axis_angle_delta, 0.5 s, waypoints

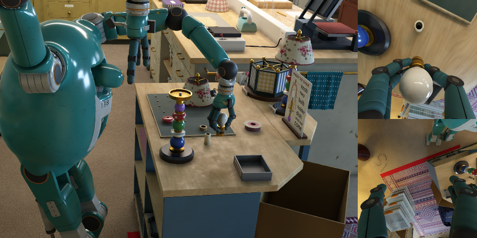R 308 -315 1248, 0 0 -100, 0 100 0, 126, tips 0 -75 146, 12 74 147, -12 74 147. L 552 159 877, -1 1 -100, 81 58 -1, 21, tips 0 20 145, 12 -19 146, -12 -19 146. Base. Camera 531 -1464 1651, -8 90 -42, 99 12 6

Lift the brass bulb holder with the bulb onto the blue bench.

right position: 0.0 0.0 0.0
left position: 0.7 0.2 -7.7; rotation: -0.19 -0.97 0.17 0.3; gripper: 0.7; thumb: 0.0 -1.8 -0.7; index: 0.0 1.2 -0.4; middle: 0.0 1.4 -0.5
